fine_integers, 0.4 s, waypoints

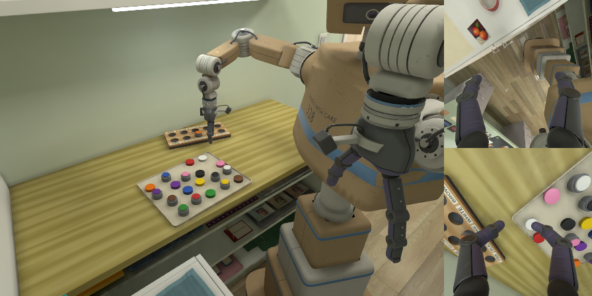R 351 -418 96, 1 -1 -100, 23 97 0, 47, tips 0 -32 146, 0 32 147. L 225 341 370, 0 0 -100, 0 -100 0, 126, tips 0 75 146, 0 -74 147. Base. Camera 465 595 661, -13 -84 -52, -98 17 -3
35141,-41751,9623,3674,31106,-90,4728,0,-3201,14565,0,3187,14662,22456,34110,37002,-31409,-14,33,12610,0,7457,14601,0,-7409,14653,0,0,0

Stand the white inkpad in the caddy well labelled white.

31385,-27976,6972,3037,31235,4,4765,0,-3217,14566,0,3164,14662,22470,34223,36945,-31424,-12,10,12610,0,7458,14601,0,-7409,14653,0,2,0
